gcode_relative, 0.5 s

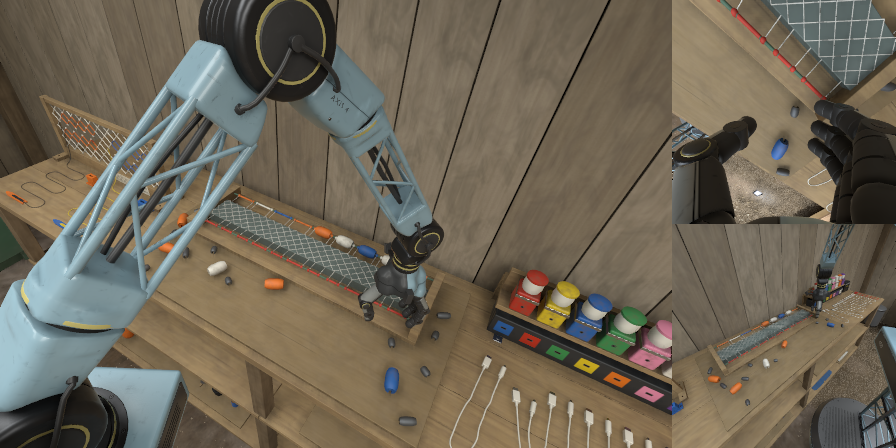R 438 -507 133, 0 3 -100, 17 -99 -3, 74, tips 0 -50 176, 30 48 178, 0 48 178, -30 48 178. Base. Camera -111 -324 878, 76 -4 -65, 1 -100 7

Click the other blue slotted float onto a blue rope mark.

G91 G1 X-100.6 Y-10.6 Z-29.2 A0.0 B0.0 C-18.2 S75.2
